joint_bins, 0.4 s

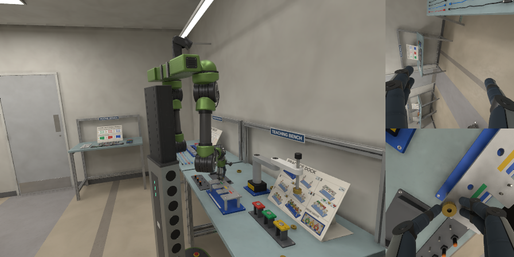R joints -43 -19 111 -11 -55 -161, 324 -16 925, -3 -1 -100, -88 -47 3, 32, tips 0 -24 145, 12 25 147, -12 25 147. L joints 88 -12 135 0 -108 0, 93 630 1134, 3 82 -58, -2 -58 -82, 126, tips 0 75 145, 12 -74 147, -12 -74 147. Torso joints 801. Base. Camera -520 -1128 1522, 48 86 -16, 87 -49 -6

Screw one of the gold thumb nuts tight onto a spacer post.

128 128 128 128 128 128 68 128 126 129 128 128 128 128 128 128 128 128 128 128 128 128 255 128 128 128 128 128 128 128 128 128 128 128 128 128
